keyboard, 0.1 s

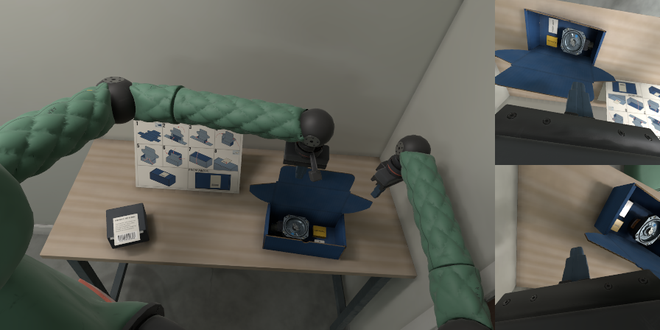R 472 843 650, -14 99 2, -86 -11 -50, 0. L 195 714 610, 3 99 17, -99 1 12, 0. Base. Camera 1882, 5 75 66, 100 -7 0

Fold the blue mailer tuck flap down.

R> f5 L> f1 w12
